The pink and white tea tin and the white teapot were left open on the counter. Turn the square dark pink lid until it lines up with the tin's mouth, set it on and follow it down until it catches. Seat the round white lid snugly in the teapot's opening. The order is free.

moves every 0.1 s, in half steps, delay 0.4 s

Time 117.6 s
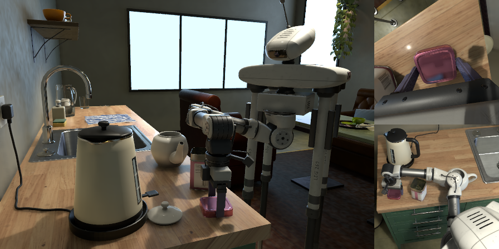C512 R522598430500600500514500401089e511549519

R526394511
R516396527500506500500
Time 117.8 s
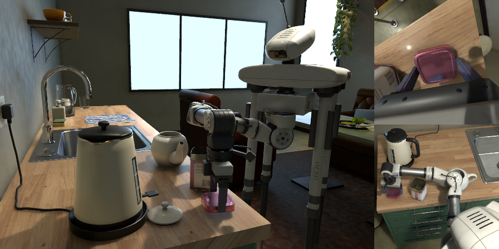C512 R523593430500600500514500401089e512547519

R504404547500512500500
R485424570500518500500
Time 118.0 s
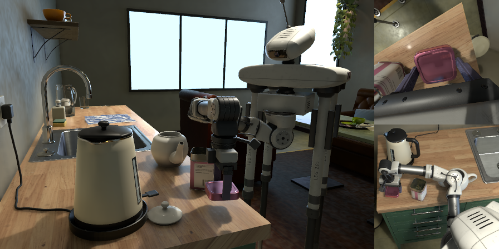C512 R526584430499600500514500401089e513543518

R469446589501520498500
R458470599501522498500
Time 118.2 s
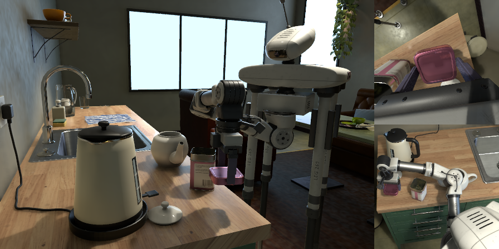C512 R529573431499600500514500401089e515537518

R452484600501522498500e501494597
R453490595500520500500
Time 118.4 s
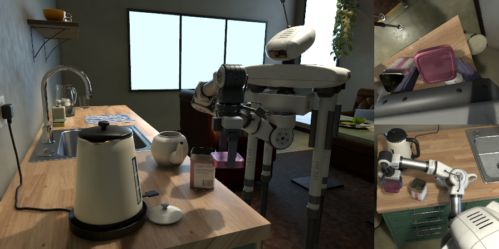C512 R528562439499600500507500400089e517531525

R456490586500516500500
R466494566502510501500
